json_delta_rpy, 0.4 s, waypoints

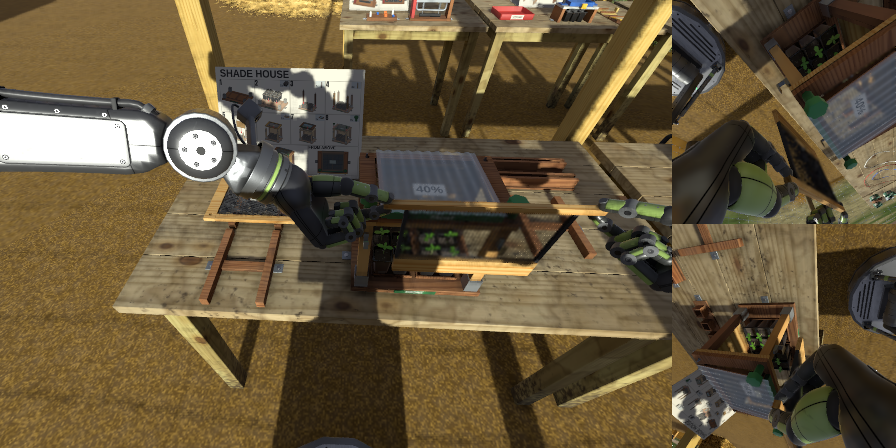R 384 -327 326, 72 69 -2, -2 -1 -100, 0, tips 14 35 124, 16 55 126, 7 45 63, -10 43 55, -22 42 51. L 393 -46 325, 7 -100 1, 1 1 100, 0, tips 15 -38 125, 16 -57 126, 7 -45 63, -10 -43 56, -22 -42 51. Base. Head 2 48. Camera 100 2 607, 67 3 -74, 4 -100 0

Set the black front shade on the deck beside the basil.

{"right": {"position": {"x": 11.4, "y": 31.9, "z": -108.7}, "rotation": {"roll": -0.1, "pitch": 0.2, "yaw": 0.0}, "thumb": {"thumb_x": 1.9, "thumb_y": 14.8, "thumb_z": -4.9}, "index": {"index_x": 2.6, "index_y": -15.1, "index_z": -6.0}, "middle": {"middle_x": 0.0, "middle_y": 0.0, "middle_z": -0.1}, "ring": {"ring_x": -0.1, "ring_y": 0.2, "ring_z": -0.3}, "little": {"little_x": 0.4, "little_y": 0.0, "little_z": 0.0}}, "left": {"position": {"x": 13.6, "y": 32.5, "z": -108.3}, "rotation": {"roll": 0.1, "pitch": 0.1, "yaw": -0.5}, "thumb": {"thumb_x": 2.3, "thumb_y": -15.0, "thumb_z": -5.6}, "index": {"index_x": 3.0, "index_y": 14.2, "index_z": -5.5}, "middle": {"middle_x": 0.0, "middle_y": 0.0, "middle_z": -0.2}, "ring": {"ring_x": -0.2, "ring_y": -0.3, "ring_z": -0.3}, "little": {"little_x": 0.4, "little_y": 0.0, "little_z": 0.0}}, "base": {"forward": -0.1, "left": 0.0, "turn_left": 0.0}}
